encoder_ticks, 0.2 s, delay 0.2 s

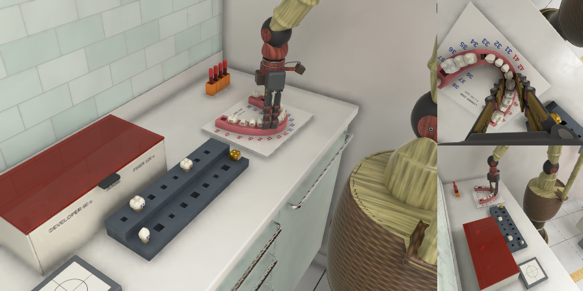R joints 16 6 35 104 0 34 -60, 491 -134 61, 1 0 -100, -69 72 -1, 30. Torso joints 260. Camera 30 828 710, 45 -68 -58, -83 -56 0
2233,2119,2442,3233,2046,2439,1368,30,260

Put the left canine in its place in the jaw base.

2201,2070,2411,3249,2054,2503,1377,33,260
